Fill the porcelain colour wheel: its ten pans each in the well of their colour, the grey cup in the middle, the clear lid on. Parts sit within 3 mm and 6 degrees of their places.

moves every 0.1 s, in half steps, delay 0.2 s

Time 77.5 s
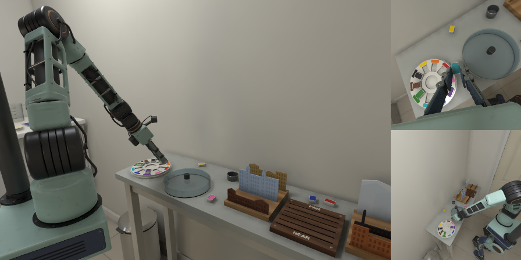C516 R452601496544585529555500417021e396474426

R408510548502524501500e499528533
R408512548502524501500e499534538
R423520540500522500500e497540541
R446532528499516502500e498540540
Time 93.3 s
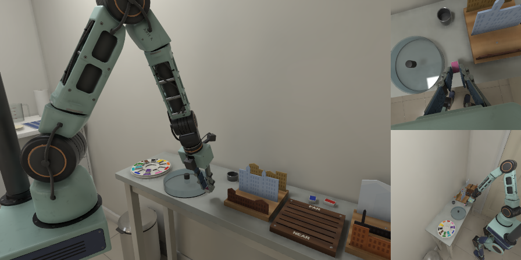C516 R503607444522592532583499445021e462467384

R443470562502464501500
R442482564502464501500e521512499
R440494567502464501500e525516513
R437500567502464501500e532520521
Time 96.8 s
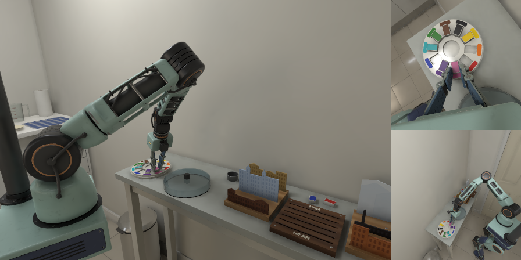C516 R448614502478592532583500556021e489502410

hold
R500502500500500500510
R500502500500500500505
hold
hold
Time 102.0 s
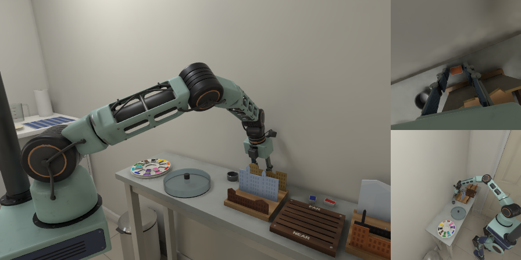C516 R564618476522595522571500430045e500515397

hold
hold
R500500500500500500493
R500496500500500500504
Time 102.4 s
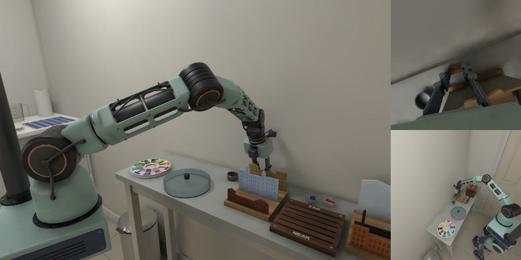C516 R564618476522595522571500430033e500515397

R500476500
R496452502500498500500
R485428506500492500500
R470418511499488502500e479450491
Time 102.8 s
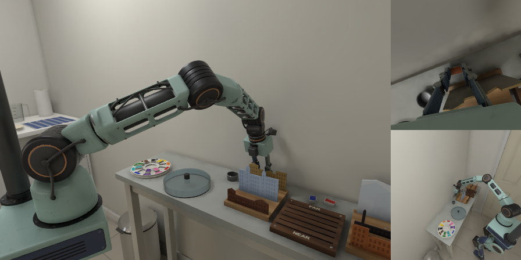C516 R564614476522595522571500430033e500514396

R448424522499482502500
R428442531500478500500
R417464535500476500500
R408478538500476503500
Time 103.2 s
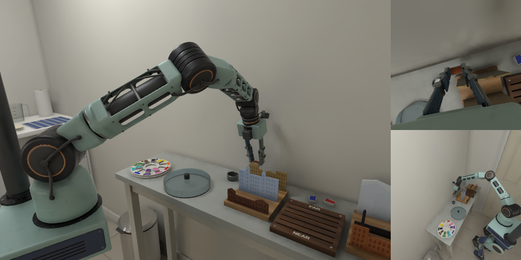C516 R555598480520595524578499438033e496504394

R407494540500476503500
R406506539499474502500
R404512540500474500500
R406514539502476501500
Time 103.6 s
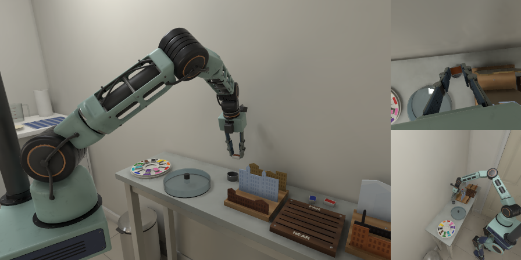C516 R535594488515595527589500454033e491496394

R406514539502474501500
R406516539499474502500
R406516539499476502500
R404516540500476500500
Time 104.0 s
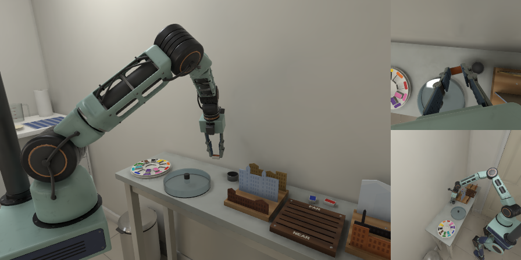C516 R514597496509595530596499472033e488494397

R406514539502474501500
R406516539502474501500
R406516539499474502500
R406516539500476500500
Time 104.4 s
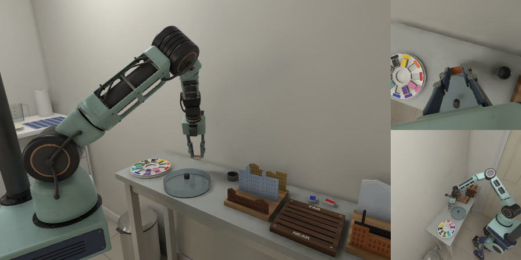C516 R492601504503595531600500491033e486494404

R406516539500476500500
R404516537500474500500
R408514538502474501500
R414514535502478501500
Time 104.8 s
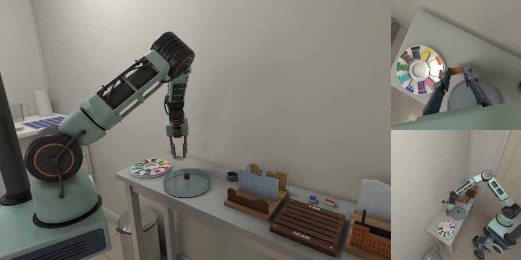C516 R471605513497595531600500510033e483496413

R430514528500482500500
R449518520500486500500
R474520510
R493520502
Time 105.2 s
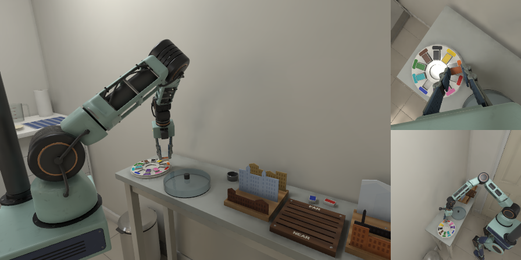C516 R454608519493595530597499525033e479499423

R500512500
hold
R500500500500498500500
hold
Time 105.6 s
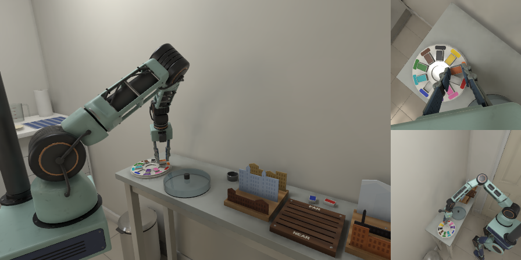C516 R452611520492595530596500527033e479502425

hold
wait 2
R502502501
R500506503
R500508503
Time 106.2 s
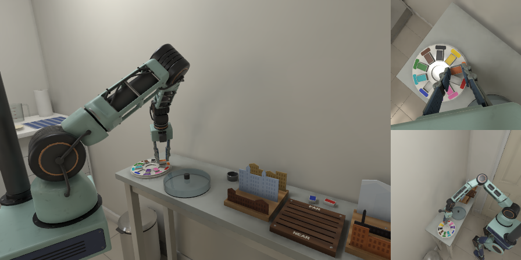C516 R452611520491595530596500528033e479502425

R500510500500502500500e495498506
R501510498e495498506
R500510500
R500510500
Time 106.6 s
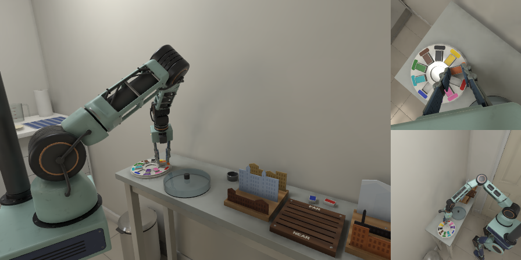C516 R452613520492595530596500527033e479503426

R500512500
hold
hold
R500504500500500500510
